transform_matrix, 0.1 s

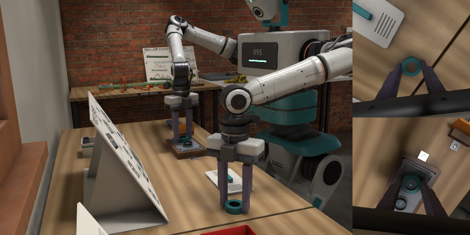R 419 -108 44, 0 0 -100, -99 -14 0, 48. L 528 386 19, 0 0 -100, -50 87 0, 47. Base. Camera 965 995 416, -42 -88 -23, -90 44 -4
right matrix: 0.136 -0.991 0.003 0.419 -0.991 -0.136 0.000 -0.108 0.001 -0.003 -1.000 0.044; gripper: 0.048
left matrix: -0.866 -0.499 -0.002 0.528 -0.499 0.866 -0.003 0.386 0.003 -0.002 -1.000 0.019; gripper: 0.047
base: 0.000 0.000 0.000

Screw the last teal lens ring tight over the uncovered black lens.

right matrix: 0.099 -0.995 0.003 0.419 -0.995 -0.099 0.000 -0.107 0.000 -0.003 -1.000 0.045; gripper: 0.057
left matrix: -0.867 -0.498 0.000 0.528 -0.498 0.867 -0.003 0.386 0.002 -0.003 -1.000 0.018; gripper: 0.042
